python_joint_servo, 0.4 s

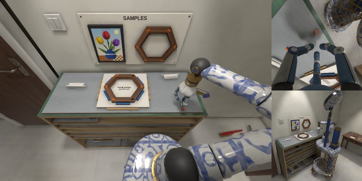R joints 84 66 101 122 -64 86 -76, 396 -117 91, 0 0 -100, -43 90 0, 19, tips 0 -18 147, 15 9 146, -15 9 146. Torso joints 504. Base. Head 0 52. Camera 15 151 662, 62 0 -78, 0 -100 0
arm.servo_j([1.471, 1.146, 1.766, 2.137, -1.110, 1.496, -1.321])
arm.gripper.move(0.019)
arm.move_thumb(0.000, -0.018, 0.147)
arm.move_index(0.015, 0.009, 0.146)
arm.move_middle(-0.015, 0.009, 0.146)
torso.move(0.504)
base.move(0.000, 0.000, 0.000)
head.move(-0.001, 0.900)

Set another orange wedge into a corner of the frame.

arm.servo_j([1.542, 1.211, 1.701, 2.204, -1.210, 1.462, -1.417])
arm.move_thumb(0.000, -0.017, 0.147)
head.move(-0.003, 0.900)
